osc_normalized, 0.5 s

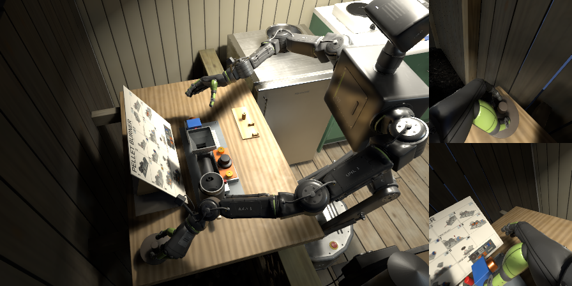R 592 -242 163, 59 61 -53, 71 -70 -2, 96, tips 15 -16 121, 21 110 122, 4 110 123, -12 110 120, -28 108 100. L 794 312 58, 72 -26 -65, -33 -94 1, 24, tips 15 -20 124, 15 -75 125, 7 -44 74, -10 -40 66, -21 -39 60. Base. Camera 651 668 970, -8 -63 -77, -99 14 0

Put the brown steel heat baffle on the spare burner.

[0.000, 0.000, 0.000, 0.000, 0.000, 0.000, -1.00, 0.000, 0.000, 0.000, 0.000, 0.000, 0.000, 0.000, 0.000, 0.000, 0.000, 0.000, 0.000, 0.000, 0.000, 0.000, 0.000, 0.000, 0.000, 0.000, 0.000, 0.000, 0.69, 0.002, -0.042, 0.000, 0.001, 0.042, 0.000, 0.000, 0.000, 0.000, 0.000, 0.000, 0.000, 0.000, 0.000, 0.000, 0.000, 0.000, 0.000]
